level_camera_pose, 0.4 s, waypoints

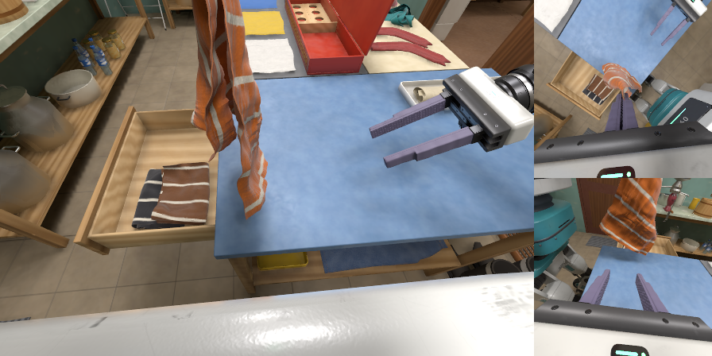R 211 295 271, -85 52 -7, -8 0 100, 61. L -70 16 251, 7 100 2, 79 -4 -62, 2. Base. Head -5 56. Camera 1249, 0 83 56, 100 0 0
R553574318415552493492500600061 L482504313507600502579496438002 B500500500 E500500

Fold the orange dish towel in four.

R552574318415551493492500600060 L482504313508600503591494460002
